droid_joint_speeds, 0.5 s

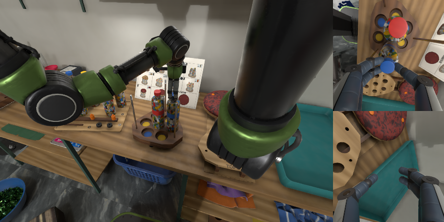R joints 30 9 94 0 -107 -1, 530 -483 217, 52 -30 -80, 69 -40 60, 45, tips 0 -32 146, 12 30 147, -12 30 147. L joints -41 14 93 -27 -78 -136, 503 -80 242, -2 0 -100, 100 8 -2, 20, tips 0 19 144, 12 -18 146, -12 -19 146. Torso joints 816. Base. Camera -35 -180 604, 74 18 -64, 24 -97 0

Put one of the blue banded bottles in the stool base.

[0.00, 0.00, 0.00, 0.00, 0.00, 0.00, 0.64, 0.000, 0.000, 0.000, 0.000, 0.000, 0.000, 0.000, 0.000, 0.000, 0.00, 0.00, 0.00, 0.00, 0.01, 0.00, 0.82, 0.000, 0.062, 0.028, 0.000, -0.060, 0.026, 0.000, -0.058, 0.024, 0.000, 0.000, 0.000, 0.000]
